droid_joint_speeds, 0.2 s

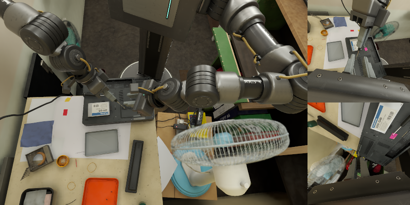R joints 104 25 -103 114 -47 8 37, 472 -23 938, 0 51 -86, -56 -71 -42, 10. L joints 101 37 -98 117 -42 12 89, 473 52 976, 0 -67 -74, -100 -2 2, 24. Torso joints 663. Base. Camera 681 157 1529, -38 -3 -92, -32 94 10

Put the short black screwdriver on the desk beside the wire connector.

[-0.08, 0.27, -0.05, 0.04, 0.50, 0.02, -1.35, 1.00, -0.13, -0.07, 0.01, -0.09, 0.15, -0.09, -0.16, 0.78, 0.002, 0.000, 0.000, 0.00]
